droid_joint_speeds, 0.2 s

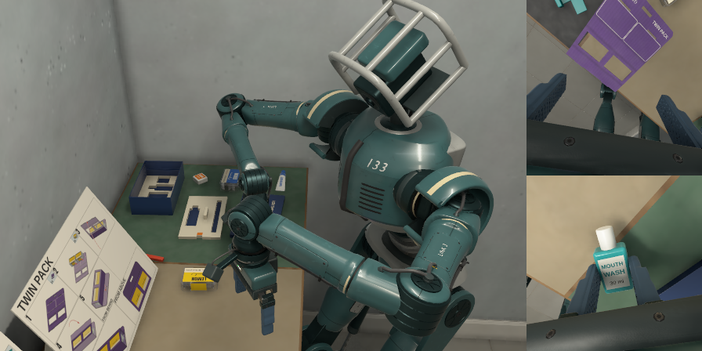R joints 77 59 -99 137 -110 81 56, 292 -196 60, 0 0 -100, 40 -91 0, 35. L joints 100 41 -84 97 -81 101 -122, 467 178 258, 0 0 -100, 0 -100 0, 110. Torso joints 387. Base. Camera 783 916 1061, -35 -77 -54, -90 43 -2

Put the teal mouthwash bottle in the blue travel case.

[0.36, 0.57, 0.31, 0.07, 0.60, 0.25, -0.31, 1.00, 0.00, 0.00, 0.00, -0.01, 0.00, 0.00, 0.00, 0.00, -0.003, 0.000, 0.000, 0.00]
